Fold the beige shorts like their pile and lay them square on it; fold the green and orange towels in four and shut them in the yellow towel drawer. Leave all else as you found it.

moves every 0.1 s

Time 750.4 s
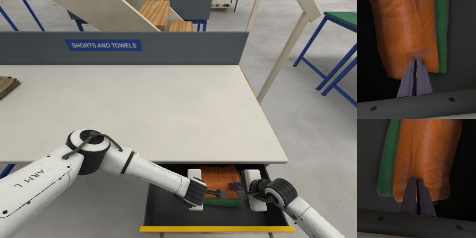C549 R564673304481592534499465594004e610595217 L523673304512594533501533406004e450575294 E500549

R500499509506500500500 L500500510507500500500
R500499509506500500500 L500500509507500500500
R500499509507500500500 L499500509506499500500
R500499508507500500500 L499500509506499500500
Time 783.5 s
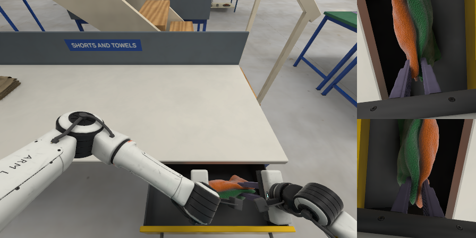C549 R563645293481592533499466594022e614589206 L524645293511594533501533406021e449565299 E500549

R500477502490500500500 L500478502490500500500
R500475504488500500500e502510540 L501475504489500500500
R500474507488500500500e500509548 L501473507488500500500
R499475511487500500500e506501555 L500474512488500500500
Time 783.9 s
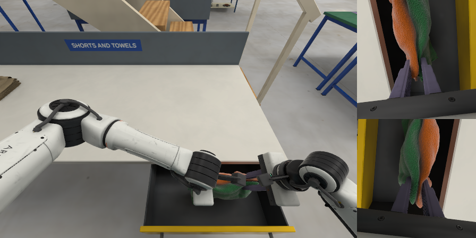C549 R563634296481596518499481598022e615592222 L524634296511598518501518402020e445558302 E500549

R500478514487500500500e512490560 L500477515487500500500
R501482519487500500500e510485559 L500482519487500500500
R501485523487500501500e505484556 L500486522487500500500
R500489526487500501500e500483552 L500490526487499500500
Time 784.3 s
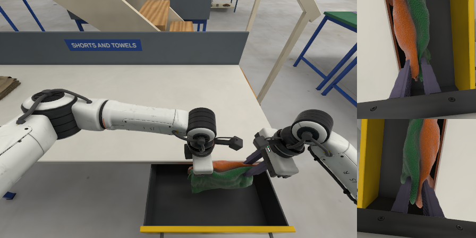C549 R563626305481598500499500600022e619587247 L524626305511599500501500400020e441554304 E500549

R500493528488500500500e495483549 L500494527488499500500
R500496528489500500500e492484543 L500497527489500499500
R499497527490500500500e489486538 L500499526490500499500
R499498525491500499500e488486535 L499500524491500499500
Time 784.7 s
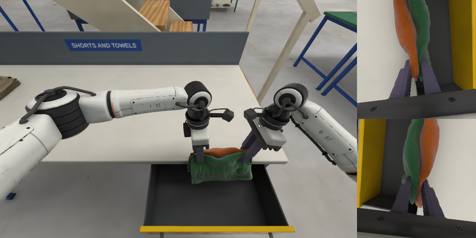C549 R563625316482597483499517599022e616580265 L524625317512598484501484401020e444554304 E500549

R500499523492500499500e488486532 L500500522491500499500
R500500521493500499500e490485527 L500499521493499499500
R500500520494500499500e490485524 L500500520494499499500
R501501519495499499500e490485522 L499501519495500500500
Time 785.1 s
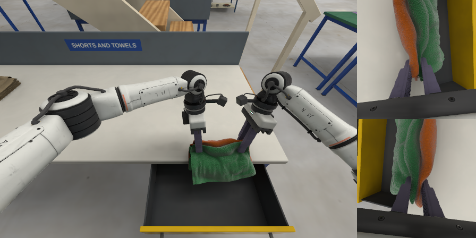C549 R563625326484595473499527596022e611574278 L524625325514595473501473404020e450554303 E500549

R500502517496499499500e490486519 L500502517496500500500
R500503515496500499500e491486517 L500503516496499499500
R500502513496500499500e491487516 L500503514496499499500
R501501509e494492510 L499502508
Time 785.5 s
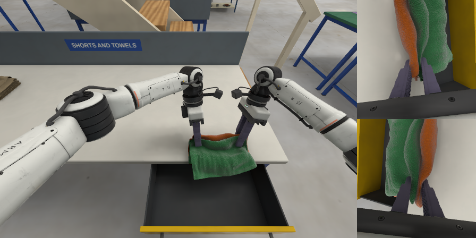C549 R563625332485594468499532595022e607568286 L523626332515593468501467406020e458553302 E500549

R500500503499500500500 L500500503
hold
hold
hold
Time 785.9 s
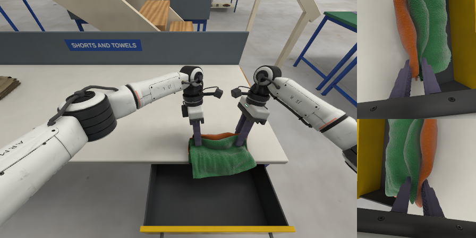C549 R563626332485594468499532595022e606567286 L524626332515594468501468405020e459553302 E500549

hold
L499500500
hold
L499500500
hold
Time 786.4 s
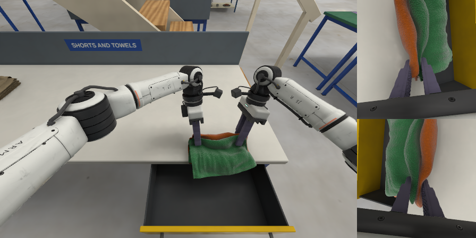C549 R563626332485594468499532595022e606567286 L523626332515594468501468405020e459553302 E500549

hold
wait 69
R500501501499500500513 L500501501499500500515
R500502503499500500528e499496502 L500502502499500500530
R500502504500500500500e500493504 L500502503500500500500
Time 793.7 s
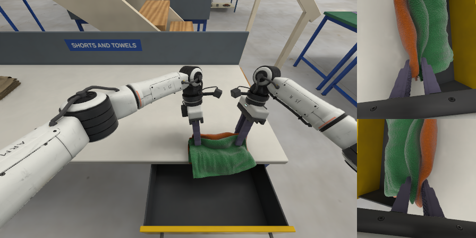C549 R563626333485594468499532595029e606567287 L523627333515594468501468405020e460553302 E500549

R501501505501500500500e502494502 L499501504502500500500
R500501505503500500500e503495501 L500500506503500500500
R500500507504500500500e504495499 L500500507504500500500
R500500511506500500500e503496500 L500500510505500500500
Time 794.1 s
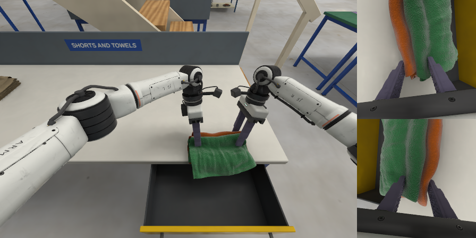C549 R563627336485595473499528596050e607564287 L523627336515595473501473404050e459553302 E500549

R500500514507500500500 L500500515507500500500
R500499517508500500500 L500499518508500500500
R500498518509500500500 L500499518509500500500
R500497518509500500500 L500497517508500500500
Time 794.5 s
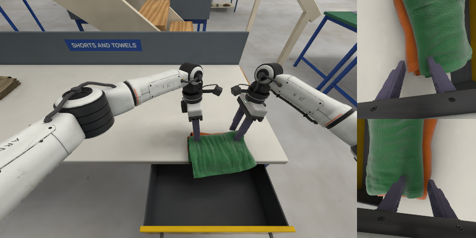C549 R563626343485598485499516599050e608563287 L523627343515598485501484401050e458551303 E500549

R500494516507500501500 L500494515507500500500
R500487511506500503500 L500487511506500497500
R501481506505501506510 L499481506506499494510
R508478498505501510500 L492478499505499490500
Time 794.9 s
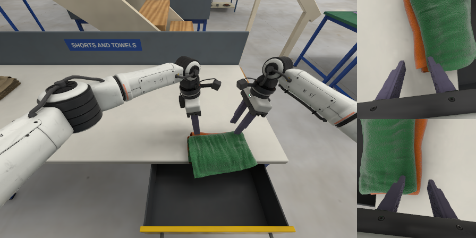C549 R563620347478597493499507600050e611561286 L523620347521598494501494400050e452549304 E500549

R515480493504501512520 L485480493504500487520
R518489490503500513500 L482489490502500487500
R517498489502500513530 L483497488501500487510
R518502488501500513500 L483502488501500487500
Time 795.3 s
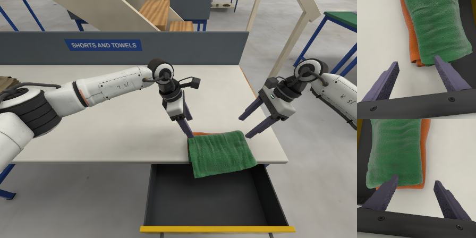C549 R571616343460592498499502600080e621561275 L515616343540592498501498400080e429552302 E500549

R518501488501500513510 L483501488501500487510
R518501489501500513500 L483501488500500487500
R519501489501500513510 L483501489500500487510
R519501488501500513500 L482501489501500488500
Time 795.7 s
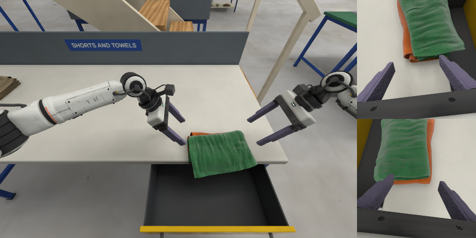C549 R579616338443582499499500600100e628561265 L507616338556583500501499400100e411558294 E500549

R519501488500501512506 L482501488501500488506
R518504490500501512500 L483504489500500488500
R518508491500500512506 L483509491499500488507
R518511491500500511500 L484511491499500488500
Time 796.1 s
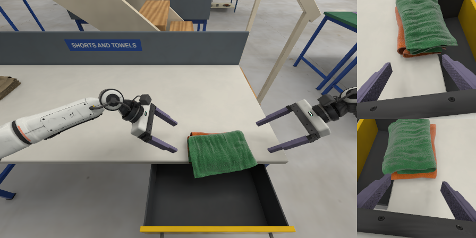C549 R587618333429570500499500600112e631563259 L500619333570571501501500400113e398564283 E500549

R518511491500500511507 L484510491500500488506
R518510492500500511500 L483510491500500488500
R519510492500500511506 L482510492500500489506
R519511492500499511500 L482510492500500489500
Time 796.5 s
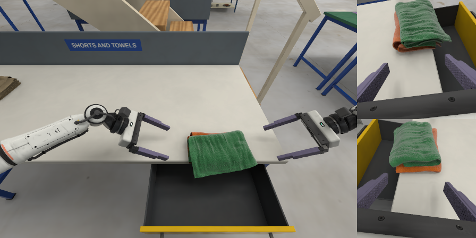C549 R595623330418557500500500600125e629566260 L492623329582558501501500400125e391570272 E500549

R517510492500499510500 L484509492500500489500
R510506495499500506500 L490506495500500493500
hold
R500500500500500500500
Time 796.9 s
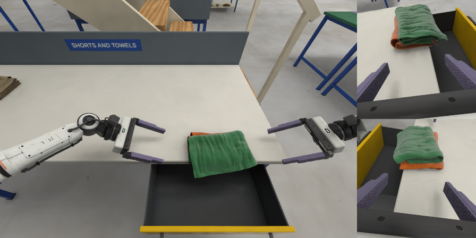C549 R599625328413550499499500600125e625568265 L489625328586551501501500400125e389574266 E500549

R500500500
hold
B499500500
B490500500
B476500500
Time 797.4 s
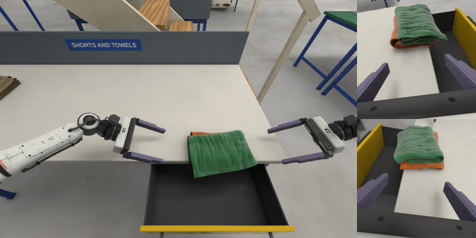C549 R599625328413550499499500600125e625568264 L489625327586551501501500400125e389573266 E500549

B465500500
B464500500
B474500500
hold
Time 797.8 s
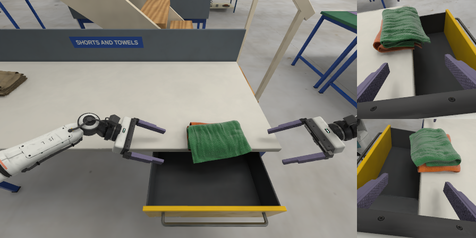C549 R599625328413550500499499600125e625569265 L489625328586551501501500400125e389574267 E500549

hold
hold
hold
hold
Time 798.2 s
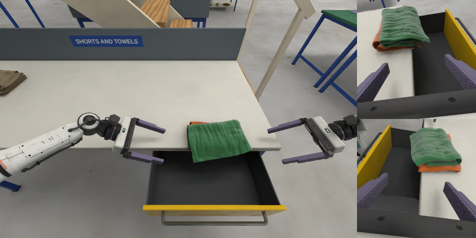C549 R599625328413550500499500600125e625568265 L489625328586551501501500400125e389574266 E500549

hold
R499499498503501497497 L502499497503500503497
R496497495506501495500 L504496493506499505500
R494494493507501495500 L505494491507499506500
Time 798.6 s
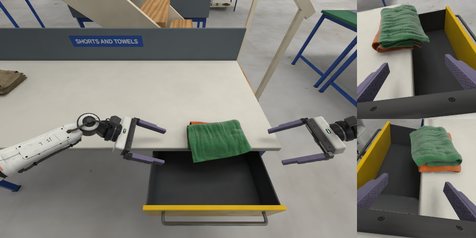C549 R598624327416554502500495600125e629567258 L490624326584554504502505400124e388572266 E500549

R493495494507502495500 L506496492507499506491
R493496494508502494493 L507496493508499506500
R493496494509501493488 L508496492508498507495
R492496494510501492500 L509496492509498507500
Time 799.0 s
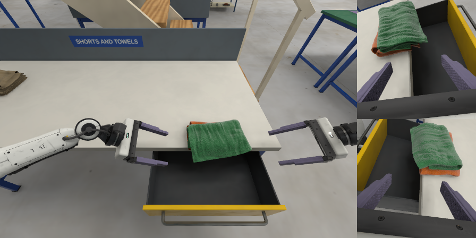C549 R595622324421561511501483599110e636561246 L493622323578561513503516401110e385568265 E500549

R490496494510502492495 L510497492510499508495
R488497494511502492500 L512498491511499509500
R487498495512502491495 L514498491512498510495
R486499495512502490500 L514499492512498510500
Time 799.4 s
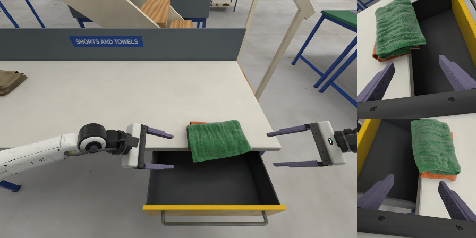C549 R590621322430568524501467594100e641547236 L498621319569568525502533405100e386567267 E500549

R485500495512503489496 L515500493512497511496
R483502496510505488500 L518503495511495512500
R481504496508507488496 L520503497509492512496
R485503498506506491500 L516503498506493509500
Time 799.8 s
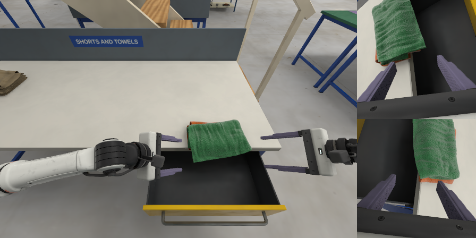C549 R583622319445574539500453588092e642530235 L506622316554574540501547412092e396577271 E500549

R489501500504504495500 L510502499504496506500
R494502501502503496500 L508502499502497504500
R496502501502503496500e497486513 L508502499502498504500
R492501500502502498500e496485516 L508503499502498504500
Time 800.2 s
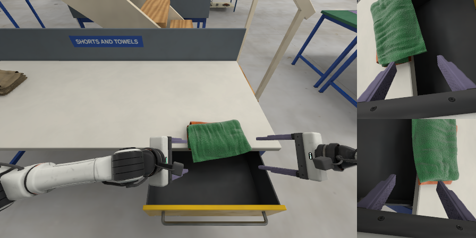C549 R580623319453576546501449586092e641524239 L510623316547575546502551414092e405582275 E500549

R487502496501500499500e499500506 L508503500502498504500
R489502497502501497500e502516494 L508502499502498503500
R492503500504504495496e505532482 L512502498503497504496e521493520
R488505503505505493500e503549478 L516505498504495507500e532473541
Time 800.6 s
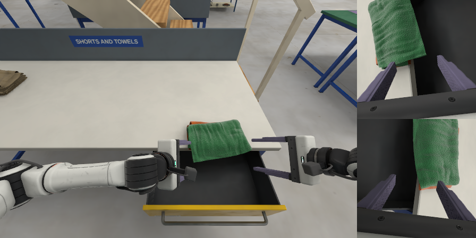C549 R575624318458576549500446584092e642529237 L514624315541576550502554416092e413583280 E500549

R484506505506506492492e498563478 L518507500505494509492e543466546
R485508504506507491500e490572478 L517509501506494510500e551474535
R488509504507508489500 L516510501506493511500e555487522
R490507507508507489500 L513509501506493510500e551492512
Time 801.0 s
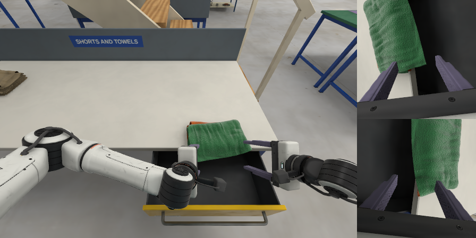C549 R568627320473576560501438579084e638559228 L522628315524576561502562422084e434572295 E500549

R492506509508505491500e469561483 L509509502507494509500e541492507
R494505510508503495496e455566467 L504508503507496506496e531489506
R498506507507502498500e439567453 L501507504507499502500e520484508
R502507505506501499500e435553455 L500507505507500500500e516481508
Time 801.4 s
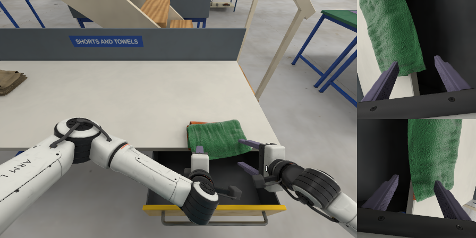C549 R566630324483570569499430571080e619587215 L524631317513570570501570429080e448567298 E500549

R503507507506501499500e443535468 L500506507506500500500e515482507
R502504511506501500500e462521486 L500504511505500500500e511485505
R501501516505500500500e482512501 L500501514504500500500e507486505
R500499521504500500500e494509514 L499500519e505483506
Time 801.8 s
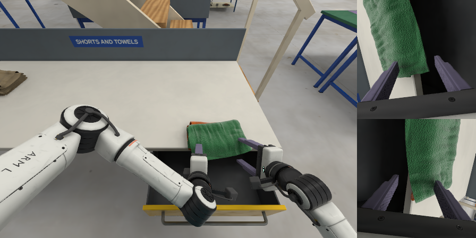C549 R567632328484564575499424565080e603598208 L524633321513564576501576435080e453561301 E500549

R499499521e498507518 L500500519501500500500e504483505
R499499512e499504512 L500500512
hold
R500500500
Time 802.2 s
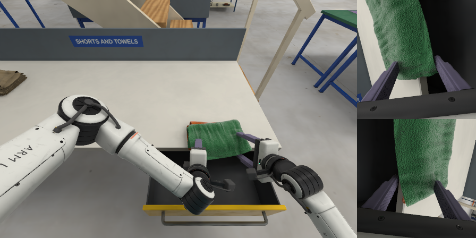C549 R566631334484563576500423564080e602600212 L524633327513563576501577436080e454556302 E500549

hold
R500500500500500500491 L500500500500500500491
R500499498 L500499498
R500498497500500500482 L500499497500500500482
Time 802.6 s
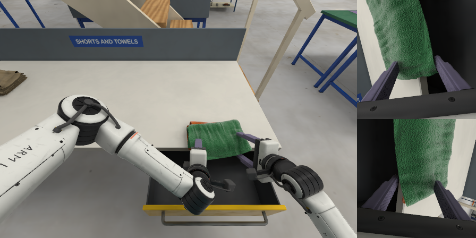C549 R566631334484563576500423564080e602600212 L524633326513563576501577436080e454556302 E500549

R500499497 L500499497
R500499497500500500473 L500499497500500500476
R500498497 L500499497
R500498497500500500490 L500499497500500500490
